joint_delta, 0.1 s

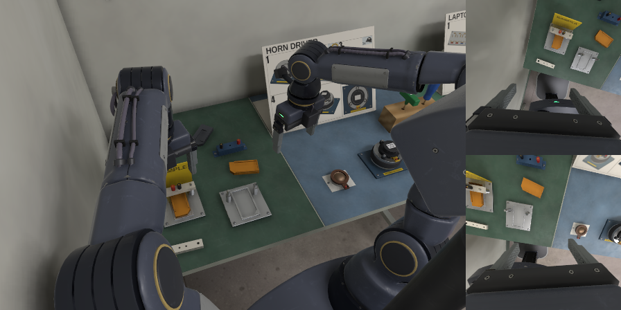R joints -6 14 11 99 -23 75 21, 415 -181 1050, 0 0 -100, 7 -100 0, 100. L joints -21 10 1 91 -19 87 25, 402 164 1126, 0 0 -100, 0 -100 0, 110. Torso joints 495. Camera -36 276 1693, 56 -35 -75, -51 -86 1

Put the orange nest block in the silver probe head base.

R512551507483481465417468 L502438500561502501498500
